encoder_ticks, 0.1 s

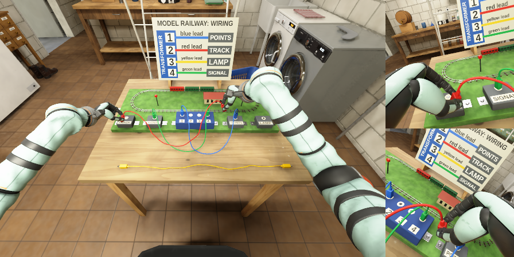R joints 53 32 -21 99 66 -98 76, 603 -117 167, 6 31 -95, 100 1 7, 3, tips 13 27 104, 16 47 106, 6 38 53. L joints 30 53 -14 100 65 -59 70, 597 286 113, 26 -52 -82, -95 -28 -12, 2, tips 13 -29 104, 13 -49 105, 5 -38 53. Torso joints 228. Base. Head 0 40. Camera 153 1 549, 66 0 -75, 0 -100 0
2655,2411,1804,3170,2799,936,2918,3,13,27,104,16,47,106,6,38,53,2394,2649,1889,3186,2783,1375,2850,2,13,-29,104,13,-49,105,5,-38,53,228,0,0,2048,2049,2507

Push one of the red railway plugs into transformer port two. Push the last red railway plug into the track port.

2675,2343,1803,3094,2745,1042,2907,1,16,41,100,16,33,100,6,38,53,2401,2621,1908,3103,2825,1466,2786,0,15,-40,100,15,-38,101,5,-38,54,228,0,0,2048,2050,2507
